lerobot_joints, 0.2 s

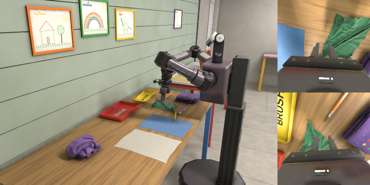R joints 116 28 -119 95 -72 20 23, 511 -139 865, 1 -1 -100, -74 -67 0, 30. L joints 121 26 -116 118 -68 10 9, 430 82 871, 15 1 -99, 16 -99 1, 30. Torso joints 612. Base. Camera -280 1641 1486, 49 -82 -31, -86 -51 0
{"right_j1.pos": 115.6, "right_j2.pos": 27.9, "right_j3.pos": -118.7, "right_j4.pos": 95.4, "right_j5.pos": -72.1, "right_j6.pos": 19.9, "right_j7.pos": 22.8, "right_grip.pos": 27, "left_j1.pos": 121.1, "left_j2.pos": 26.3, "left_j3.pos": -115.9, "left_j4.pos": 118.3, "left_j5.pos": -67.5, "left_j6.pos": 10.3, "left_j7.pos": 8.7, "left_grip.pos": 27, "t1.pos": 611.8, "forward.pos": 0.0, "left.pos": 0.0, "turn_left.pos": 0.0}

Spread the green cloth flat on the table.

{"right_j1.pos": 118.2, "right_j2.pos": 31.8, "right_j3.pos": -118.0, "right_j4.pos": 105.9, "right_j5.pos": -72.0, "right_j6.pos": 19.5, "right_j7.pos": 37.0, "right_grip.pos": 27, "left_j1.pos": 119.5, "left_j2.pos": 22.8, "left_j3.pos": -116.9, "left_j4.pos": 106.2, "left_j5.pos": -68.1, "left_j6.pos": 16.1, "left_j7.pos": 4.5, "left_grip.pos": 27, "t1.pos": 611.3, "forward.pos": 0.0, "left.pos": 0.1, "turn_left.pos": 0.0}
